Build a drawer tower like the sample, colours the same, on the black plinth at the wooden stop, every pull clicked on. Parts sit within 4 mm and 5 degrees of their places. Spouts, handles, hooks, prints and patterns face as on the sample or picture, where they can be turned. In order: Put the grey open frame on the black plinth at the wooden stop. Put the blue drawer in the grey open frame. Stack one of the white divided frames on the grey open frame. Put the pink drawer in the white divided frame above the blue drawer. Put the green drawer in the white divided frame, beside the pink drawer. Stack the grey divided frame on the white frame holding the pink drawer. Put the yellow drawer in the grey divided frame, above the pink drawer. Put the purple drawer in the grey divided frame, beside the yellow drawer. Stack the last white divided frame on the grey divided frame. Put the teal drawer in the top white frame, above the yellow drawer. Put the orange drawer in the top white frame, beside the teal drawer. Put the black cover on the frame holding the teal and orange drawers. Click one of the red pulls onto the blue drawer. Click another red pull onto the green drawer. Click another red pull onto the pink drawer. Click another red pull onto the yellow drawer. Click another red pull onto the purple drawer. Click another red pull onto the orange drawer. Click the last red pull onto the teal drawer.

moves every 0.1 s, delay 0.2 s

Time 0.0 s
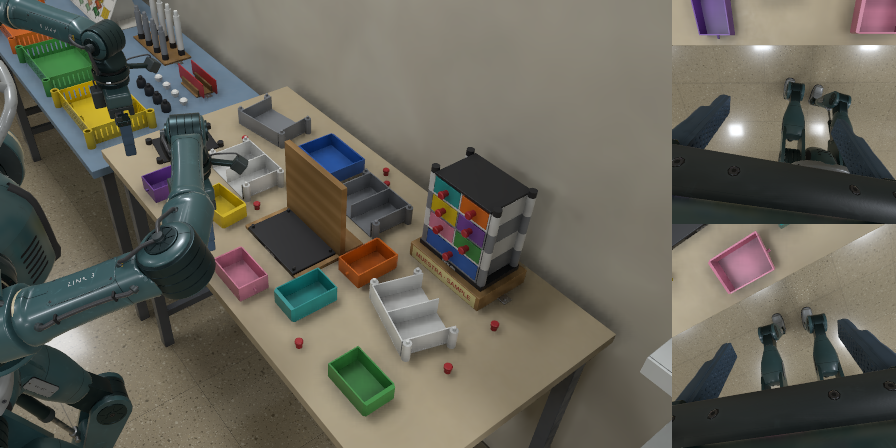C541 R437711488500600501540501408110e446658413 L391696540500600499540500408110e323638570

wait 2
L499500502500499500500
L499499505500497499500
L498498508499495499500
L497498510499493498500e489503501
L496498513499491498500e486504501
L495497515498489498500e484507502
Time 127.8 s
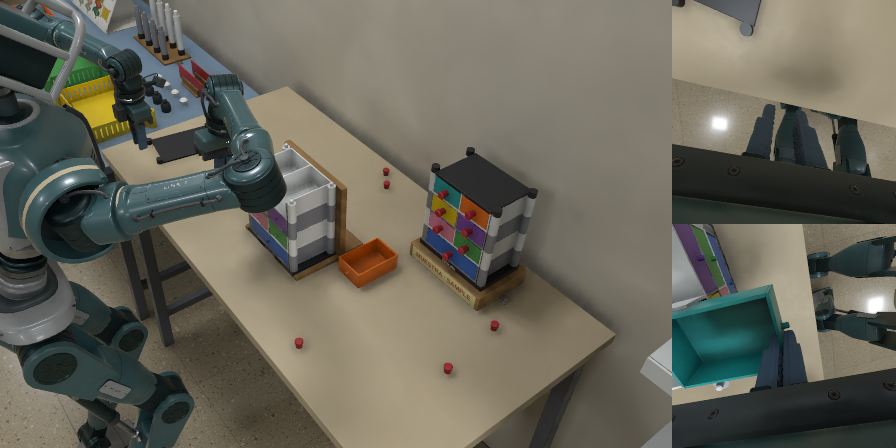C541 R441720536491599495420489441002e467664466 L380738595499600499560500420020e316677635

R521509515503500495500
R517506513
R512504509501500499500
R508503505
R505501503
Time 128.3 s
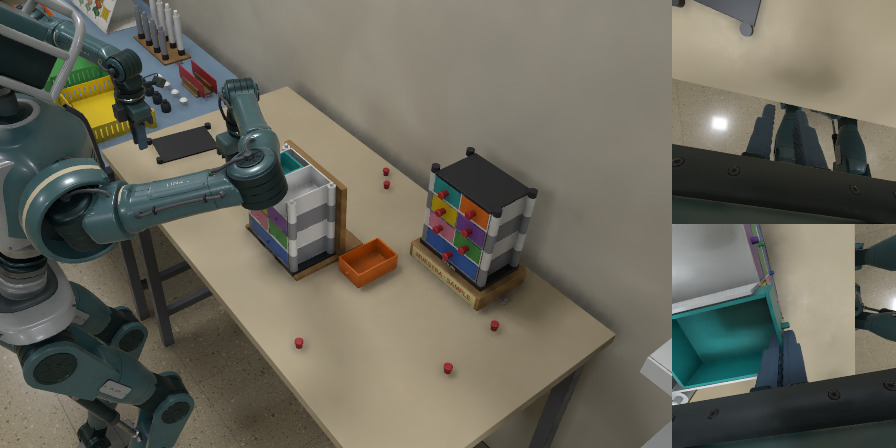C541 R453725544499600501420500440002e468666470 L380738595499600499560500420020e316677635

R503501502
hold
hold
R502501502501500500514
hold
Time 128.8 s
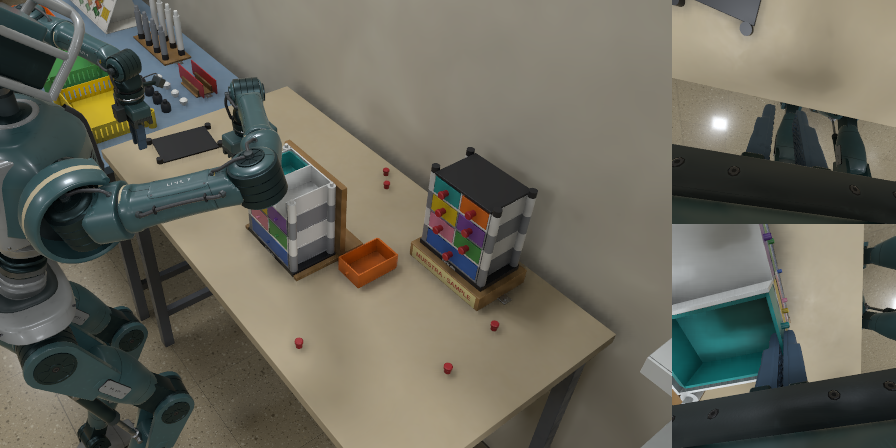C541 R455726546499600501420500440002e468667471 L380738595499600499560500420020e316677634

R501501501500500500500
hold
R499498499
R499492499
R500484500500501500510
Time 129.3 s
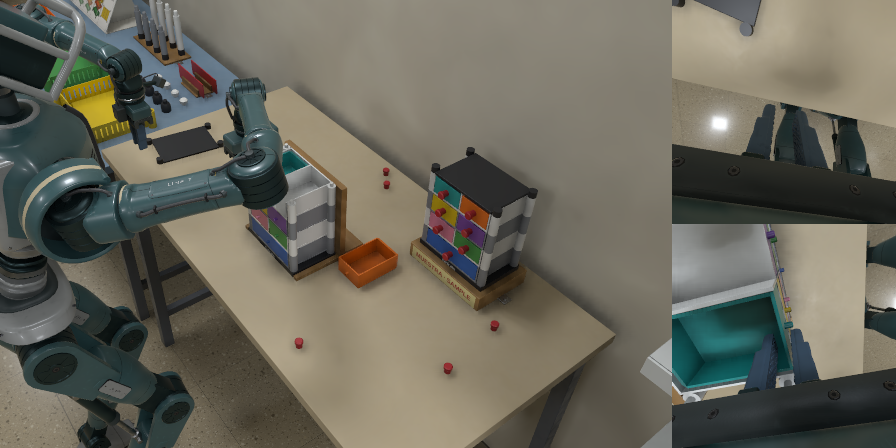C541 R456726546499600501420500440016e468667472 L380738595499600499560500420020e316677635

R502477499500506500500
R504474497500512500500
R515476488501524501500
R527478479501536502500e497491475
R537481471502542502500e496493468
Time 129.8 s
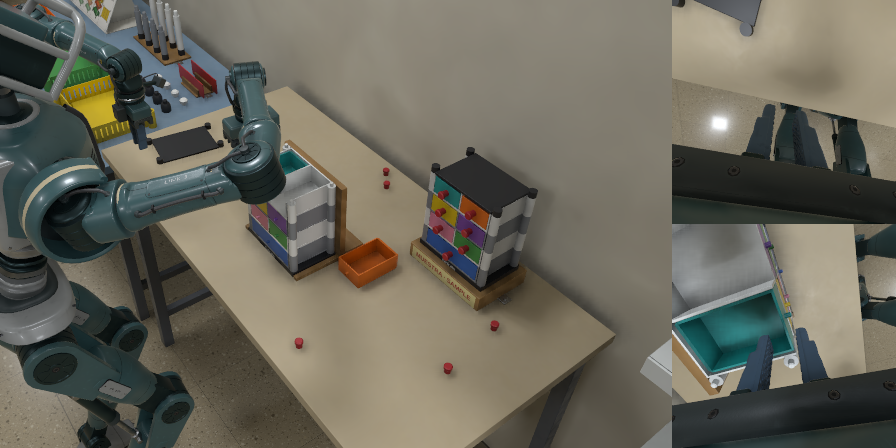C541 R457715545500600501412500452026e467663470 L380738595499600499560500420020e316677635

R542485467502543502500
R544491465501544503500
R543497465501544503500
R542504466500545503500
R539510468499545503500
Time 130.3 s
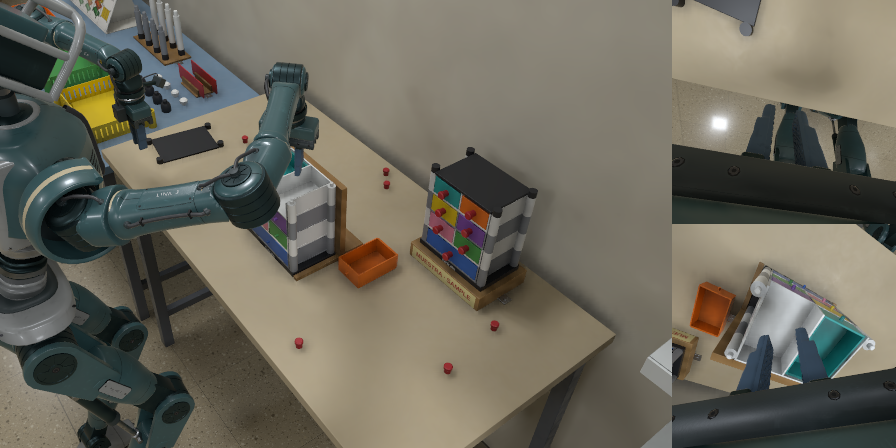C541 R479707528497600506405495530026e466661454 L380738595499600499560500420020e316678634

R536517471499544503500e498507485
R534522473499544502500e498505488
R531526477498544502500
R527531481497544502500
R523536486497545501500
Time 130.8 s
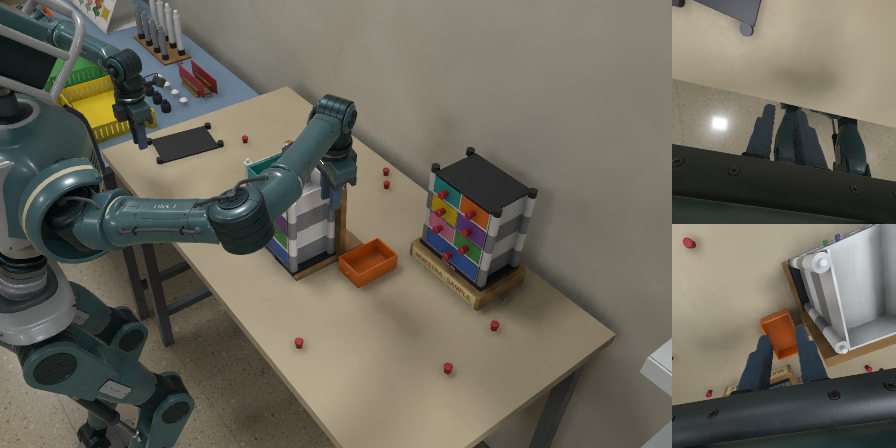C541 R500716512497600507460492591026e464665443 L380738595499600499560500420020e316677634

R519540492497545501500
R515544499497545500500
R511546504497544500500
R506545507497541500500e506509517
R503541508498536499500
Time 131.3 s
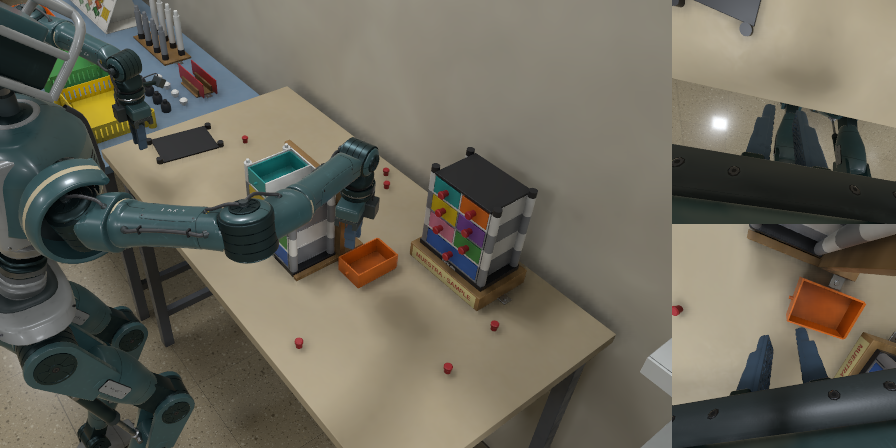C541 R510737508499600504543497590026e466672445 L380738595499600499560500420020e316678634

R501531507499525499500
R500520504499513499500
R500509501
R500502500500501500500
hold
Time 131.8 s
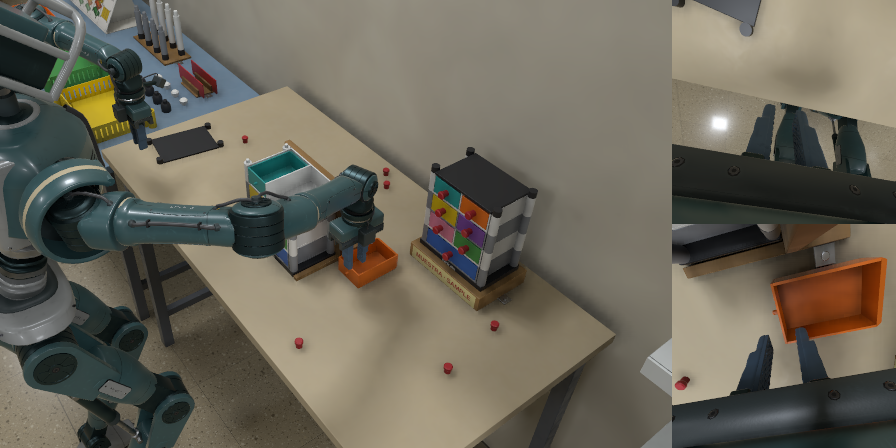C541 R512755511500600501580499560026e469677452 L380738595499600499560500420020e316678635

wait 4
R500499501
hold
hold
hold
R500505499
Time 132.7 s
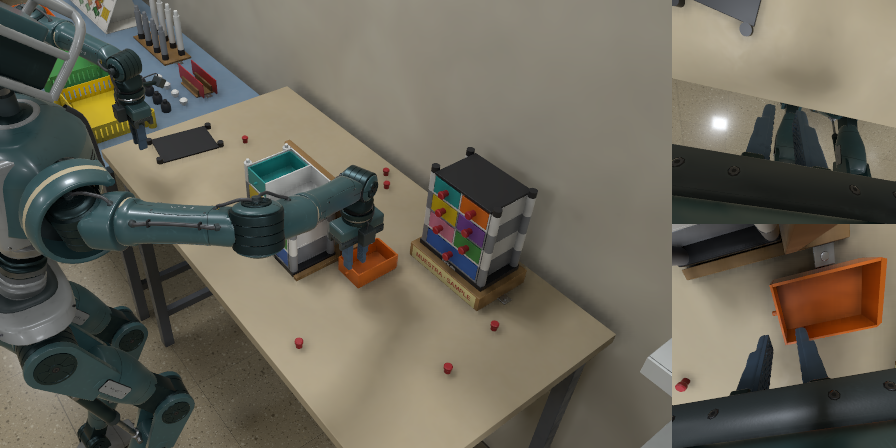C541 R512754511500600501580499560026e469677453 L380738595499600499560500420020e316678635

R499511499
R499518499
R500522499
R500519500
R500513500
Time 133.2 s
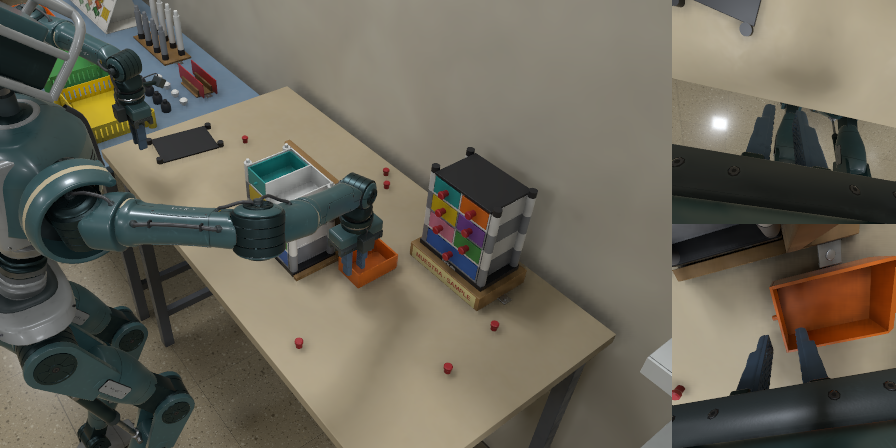C541 R511760510500600501580499560026e469679453 L380738595499600499560500420020e316678635

R500509500
R500506500
R500503500
hold
R500500500500500500474
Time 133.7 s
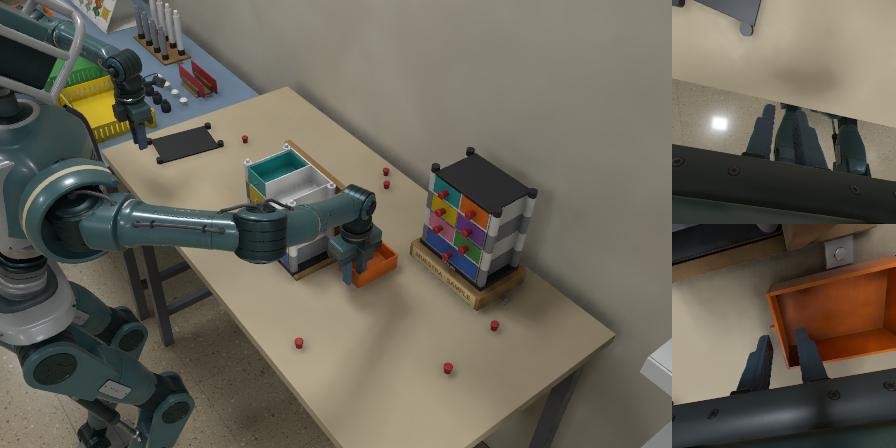C541 R511766510500600501580499560026e470682454 L380738595499600499560500420020e316678635

hold
hold
hold
hold
hold
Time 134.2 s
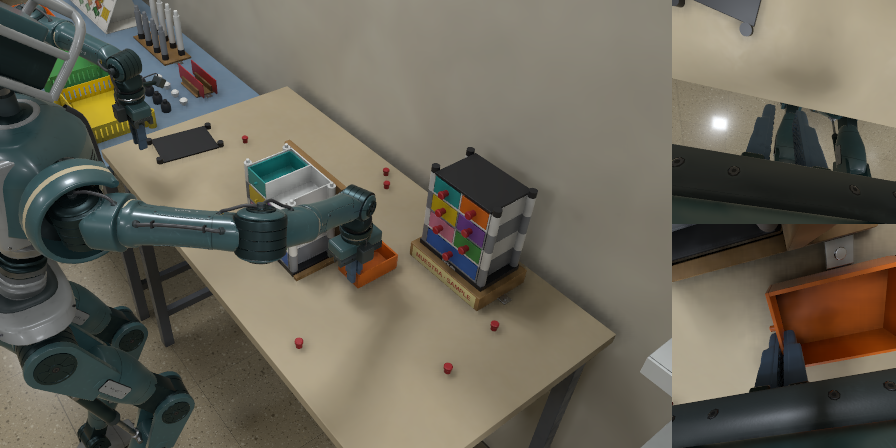C541 R511766510500600501580499560002e470682455 L380738595499600499560500420020e316678635

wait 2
R500499500
R500493500
R500485500
R500474500
R501467500
R500472500
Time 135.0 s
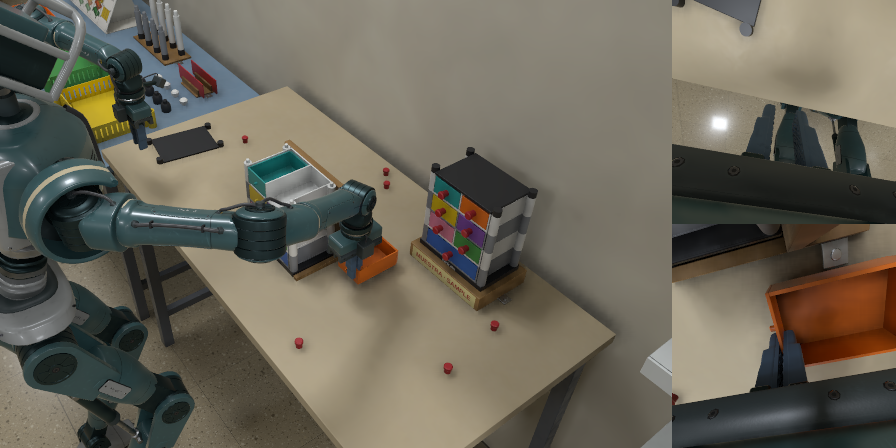C541 R511762510500600501580499560002e469681454 L380738595499600499560500420020e316678635

R500481500
R500491500
R500497500
hold
hold
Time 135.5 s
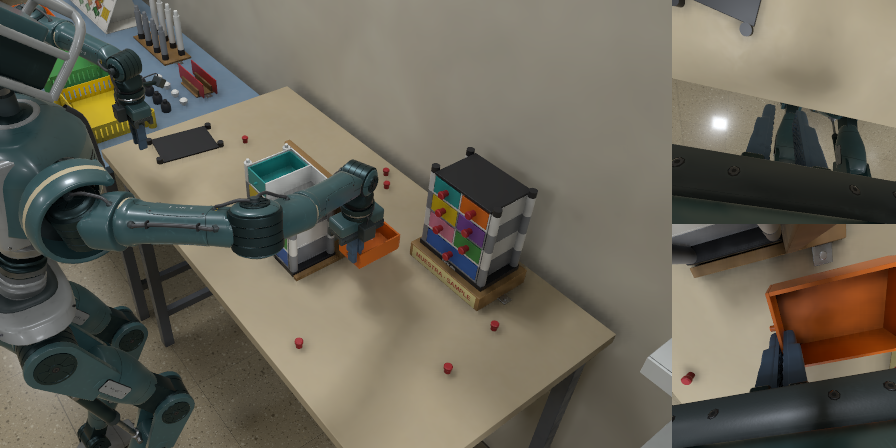C541 R511751510500600501580500560002e469676451 L380738595499600499560500420020e316678635

R495497495
R487494488
R476489478
R467484470499500501500e485491460
R459481465497500503500
R454480463496500504500
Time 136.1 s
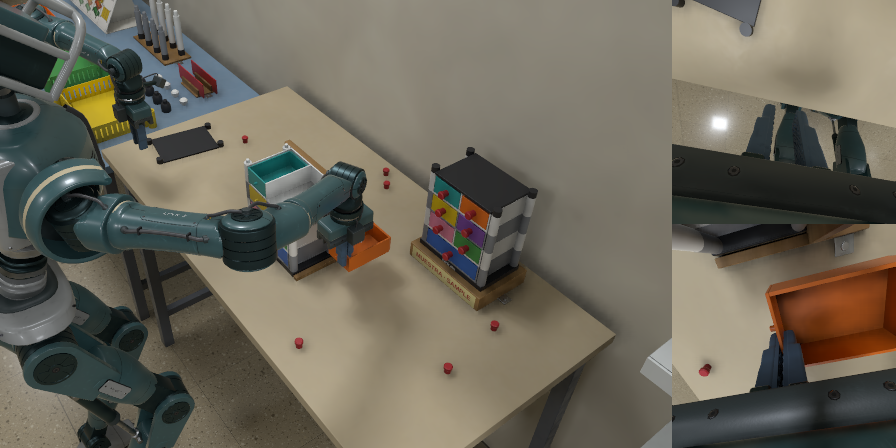C541 R504747503500600501580499560002e466675443 L380738595499600499560500420020e316678635

R452480464496500505500
R450479466496500505500
R447478471496500505500
R446478478496500505500
R448477490497500505500
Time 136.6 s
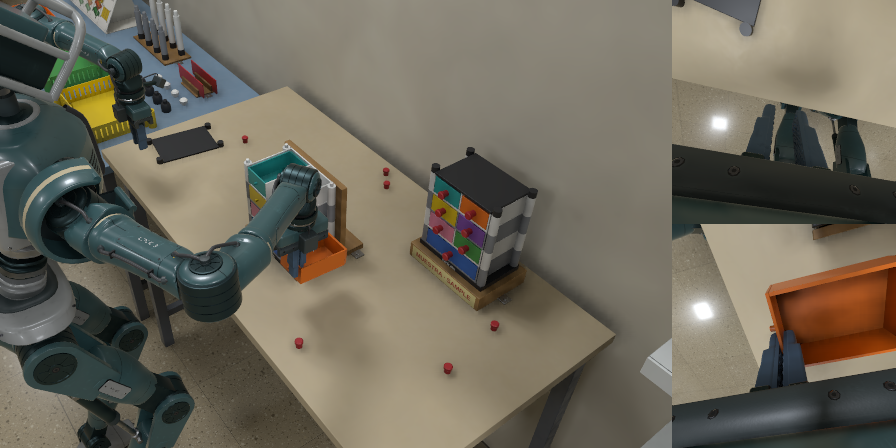C541 R478736484494600495580508559002e454677420 L380738595499600499560500420020e316678635

R450475504498500504500
R456474521
R464474535499500502500e520468529
R474476545499500503500
R484481546
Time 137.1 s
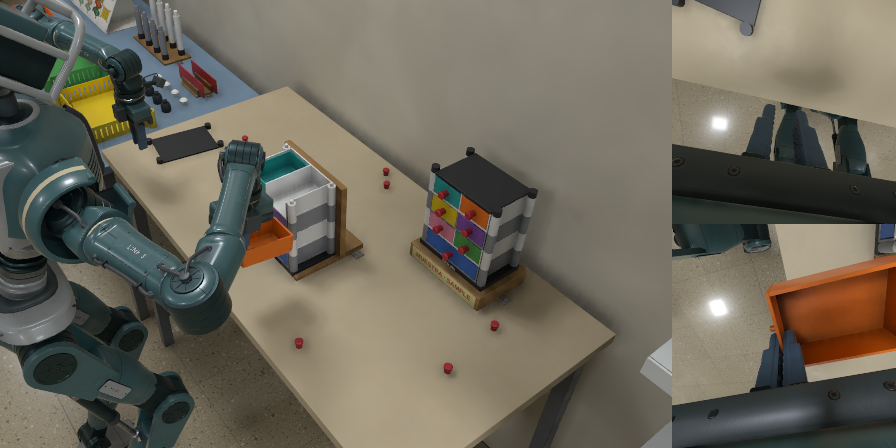C541 R452723486489599491579514559002e450678415 L380738595499600499560500420020e316678635

R495489536
R502495523501500501500
R503499511
hold
hold
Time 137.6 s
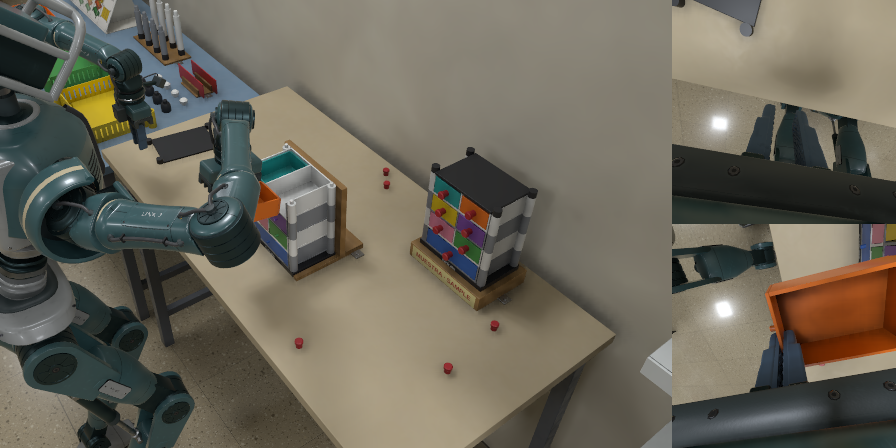C541 R447716503486599490579517559002e459663433 L380738595499600499560500420020e316677635

hold
R506501504
R511503508
R516505512501500499500
R519506514502499497500
R522508516502500496500
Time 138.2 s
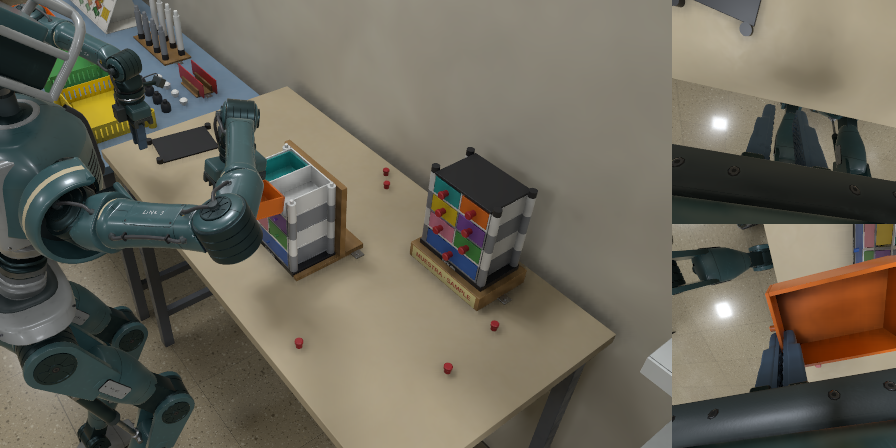C541 R449716505486598490579517559002e460662436 L380738595499600499560500420020e316678635

R524510517503500495500e504497512
R524510517504500494500
R524510518505500494500
R523510517505500495500
R521509515503500495500
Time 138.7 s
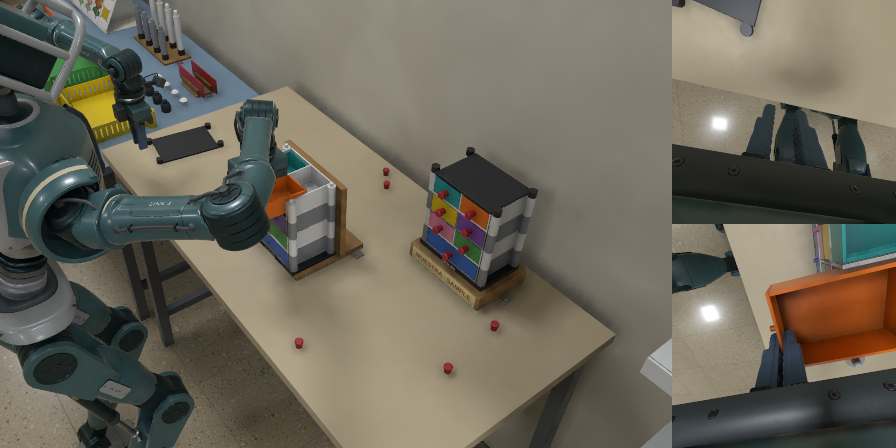C541 R461721514493600495580508560002e463662442 L380738595499600499560500420020e316677635

R516506512502500497500
R511504508
R508502505
R506501504
R503501502
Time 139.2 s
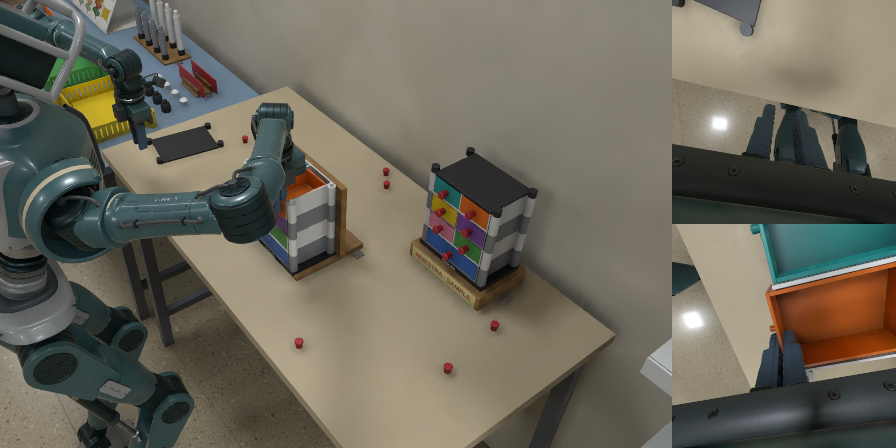C541 R471725522499600500580500560002e465663447 L380738595499600499560500420020e316677635

hold
hold
R502501501500500500514
hold
hold
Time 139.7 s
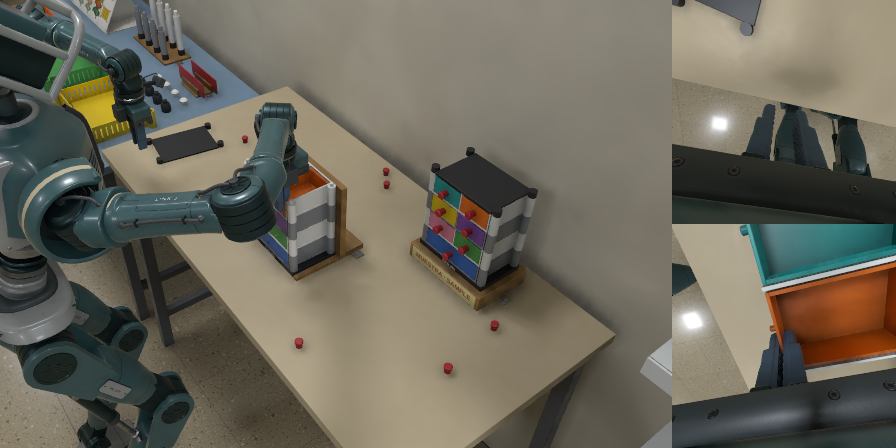C541 R472726523499600501580500560002e465663448 L380738595499600499560500420020e316677634

hold
R500496500
R500489500
R500481500
R501475499500498500500
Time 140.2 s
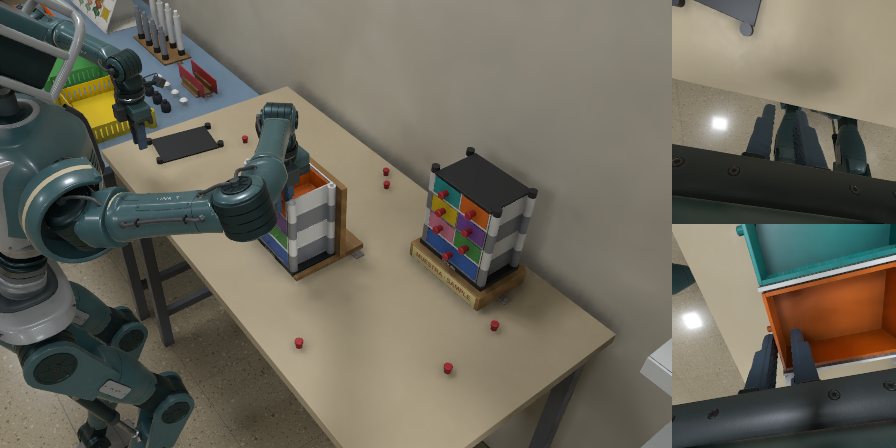C541 R473725523499600501580500560016e465663448 L380738595499600499560500420020e316677635

R508475494500495500500
R518481485500492500500
R529486475500487500500e495501484
R539489467499483500500e495504482
R544492463499477500500e496507483
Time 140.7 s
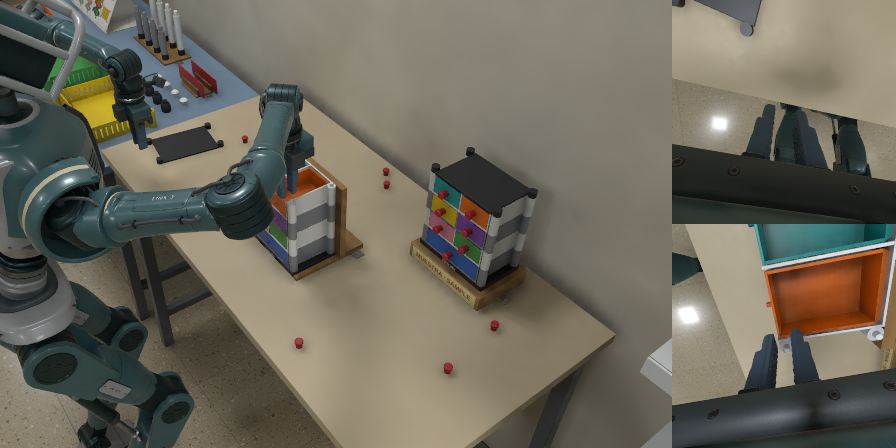C541 R477714520500600501575500566016e464661446 L380738595499600499560500420020e316677635

R546495462500470500500e497508485
R544496463500470500500
R541496466500476500500
R533497473500484499500
R522498482500490499500
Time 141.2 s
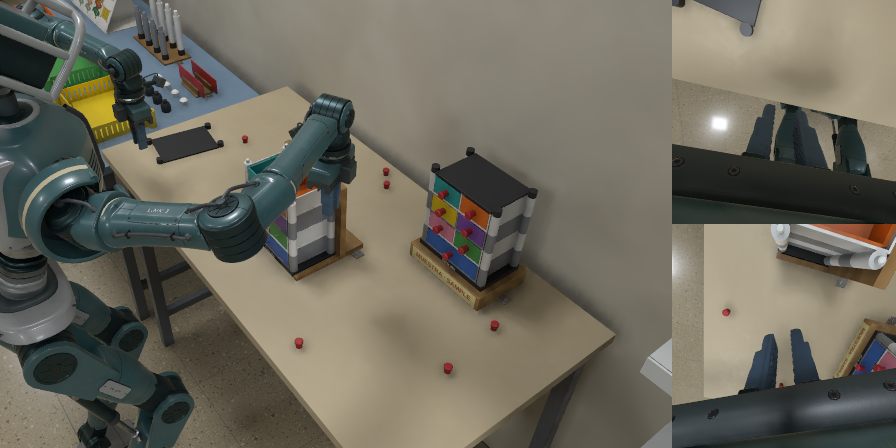C541 R500709501499600500539500592016e462664437 L380738595499600499560500420020e316677635

R512498490
R505499497
R501500500500499500500
hold
hold
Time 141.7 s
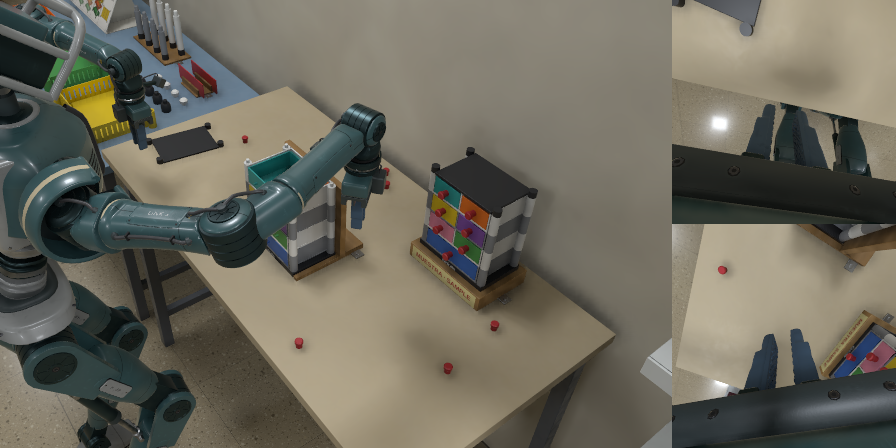C541 R511708492500600500523500597016e462666437 L380738595499600499560500420020e316677635

B501498500
B504494500
B509489500
R501501500 B515484500
B519478500
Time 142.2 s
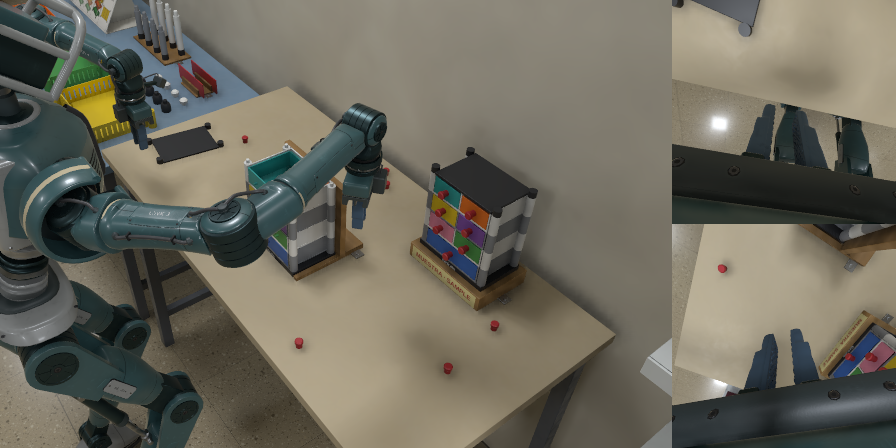C541 R512708492500600500522500598016e463666436 L381738595499600499560500420020e317677634

B522473500
B525470500
B528467500
B529465500
B530465500
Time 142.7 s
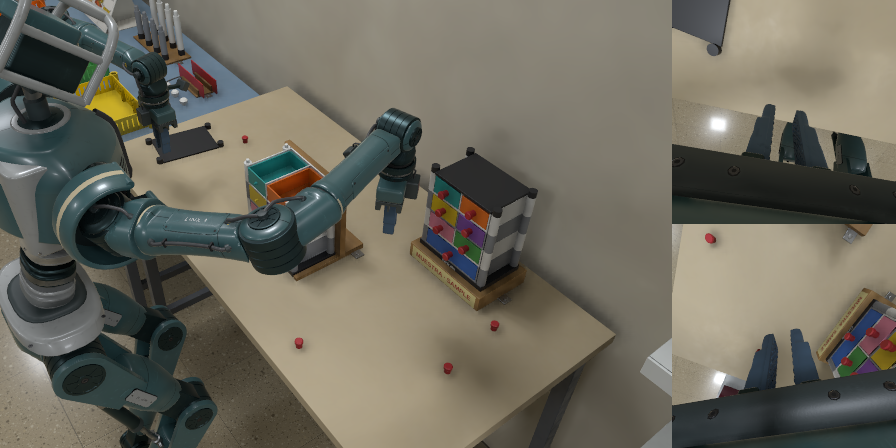C541 R528708488500600501522499598016e479666433 L397738591499600499560500420020e333677631

B529466500
B529466500
B526468500
B523472500
B520476500
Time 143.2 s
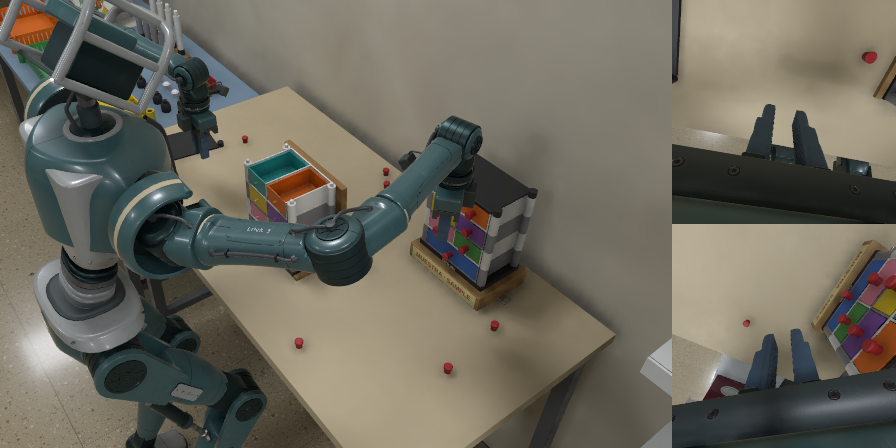C541 R553708483500600501522500598016e504666427 L421738586499600499560500420020e358677625

B517481500
B513486500
B507491500
hold
hold
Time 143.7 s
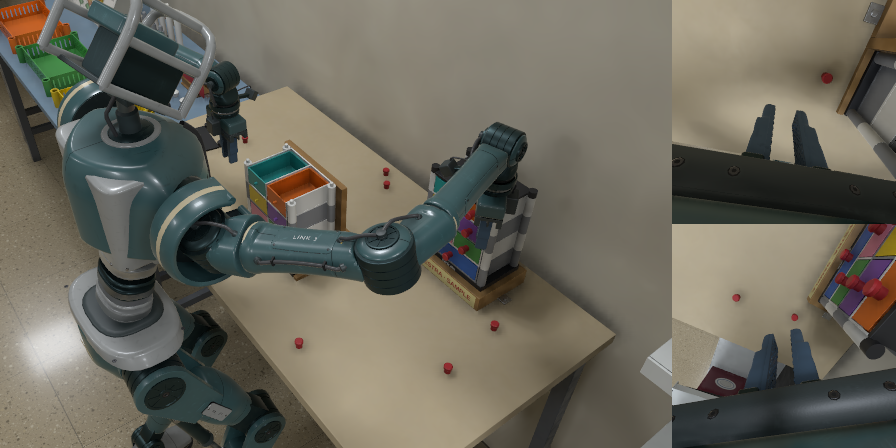C541 R569709479499600501522500598016e519666424 L438738582499600499560500420020e374677622

hold
hold
hold
hold
hold
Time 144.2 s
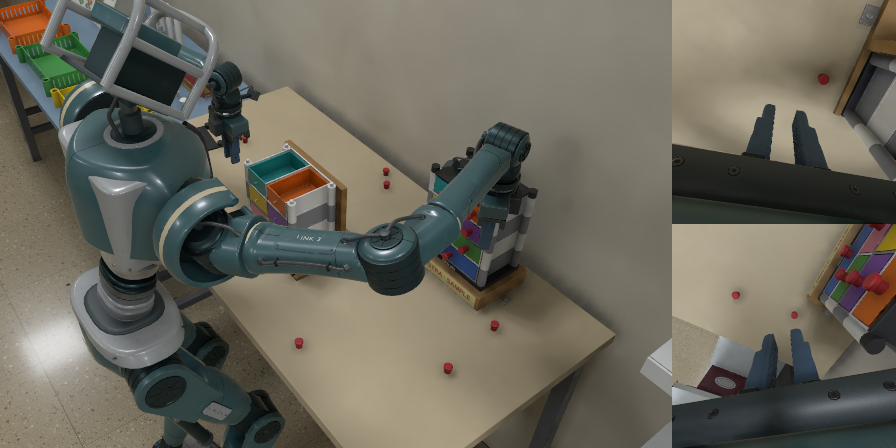C541 R570708479500600500522500598016e520666423 L438738582499600499560500420020e374677621

L499496506
L497492513500499500500
L494485523499493501500
L492480533498486503500
L488479541496476506500
